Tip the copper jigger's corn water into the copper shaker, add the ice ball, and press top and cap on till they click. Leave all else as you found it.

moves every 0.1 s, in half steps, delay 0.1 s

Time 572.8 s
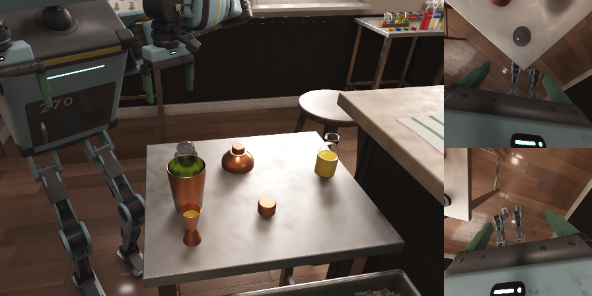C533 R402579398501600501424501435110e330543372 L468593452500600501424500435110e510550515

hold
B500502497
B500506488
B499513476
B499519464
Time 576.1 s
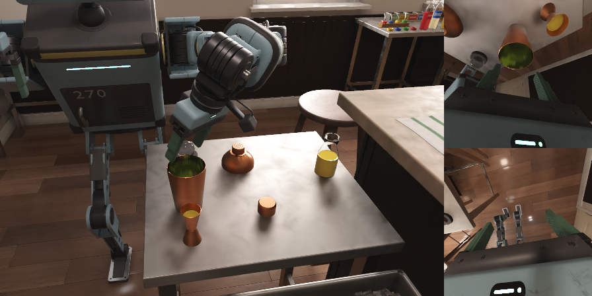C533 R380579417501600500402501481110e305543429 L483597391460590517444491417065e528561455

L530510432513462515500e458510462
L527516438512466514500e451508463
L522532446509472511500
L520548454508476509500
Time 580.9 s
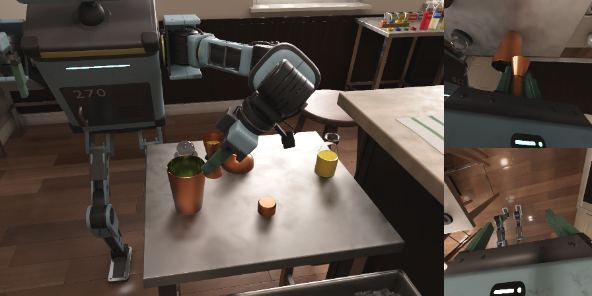C533 R380579417501600500402501481110e305543429 L494600385439579510484500401028e531573455

hold
L494500501488500491500
L489500501477500481500
L493502500471502473500
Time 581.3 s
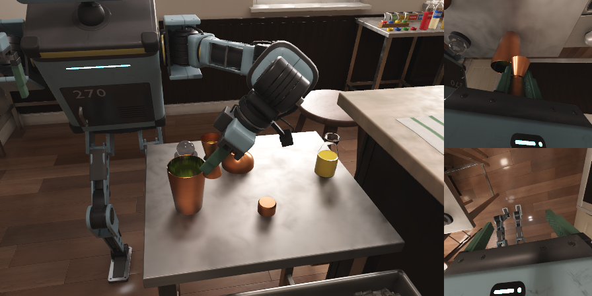C533 R380579416501600500402501481110e305543429 L492600385445583503483493402028e534572458

L496508498469502467500
L501512495469500462500
L506512494471500461500
L508508493473500460500
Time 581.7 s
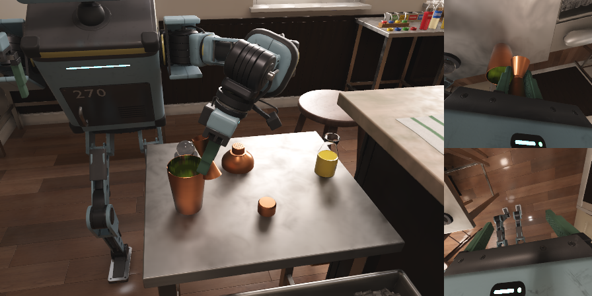C533 R380579417501600500402501481110e305543429 L492602385465593485479477405028e537570462

L509504492474500459500e507476517
L510508494474500459500e504478511
L509510495473500460500
L509512495473500460500
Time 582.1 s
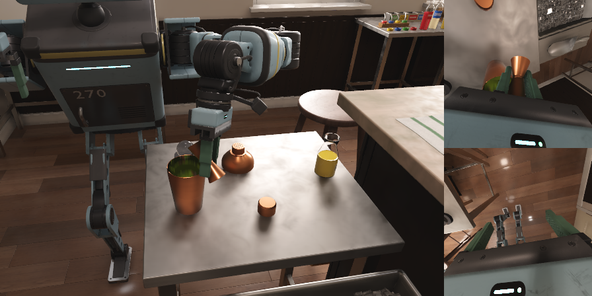C533 R380579417501600500402501481110e305543429 L494604383494594466470466411028e539566466

L507508496474500459500
L505506497474500459500
L505502497474500459500
L503492498473498460500
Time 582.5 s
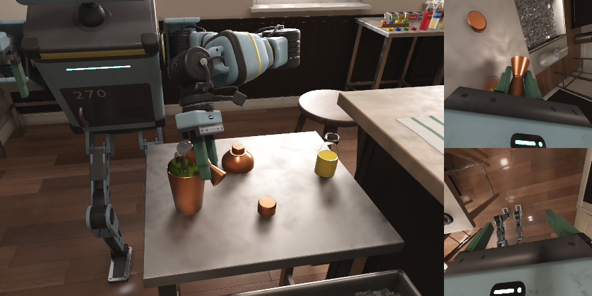C533 R380579417501600500402501481110e305543429 L496606382521583447458459419028e539565466

L499484498473500460500
L497480499474500459500
L498478501475500461500e483486482
L497480502478500466500
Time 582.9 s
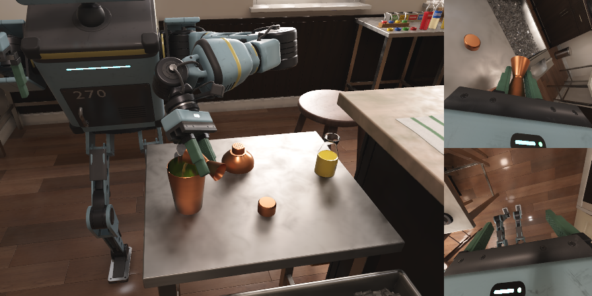C533 R380579417501600500402501481110e305543429 L496602382544558431444458429028e536564462

L498484504482500473500
L497492502489500485500
L500496500
hold
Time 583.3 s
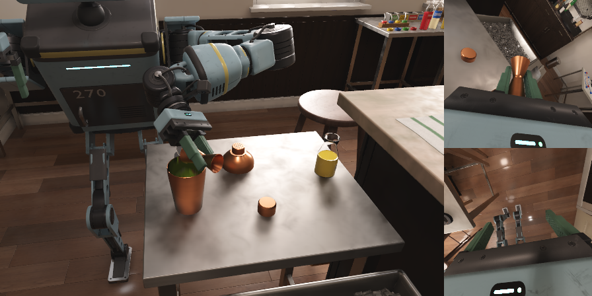C533 R380579417501600500402501481110e305543429 L495600383551545427439459432028e534563460

hold
hold
hold
hold
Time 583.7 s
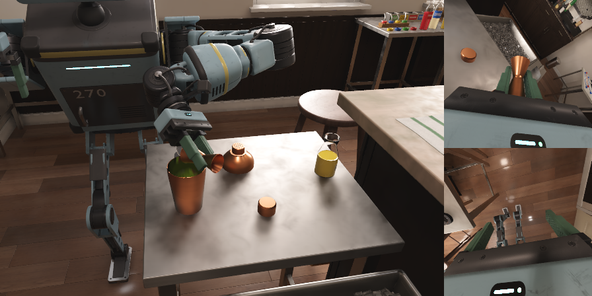C533 R380579417501600500402501481110e305543429 L495600383551545427439459432028e534563460

hold
hold
hold
hold
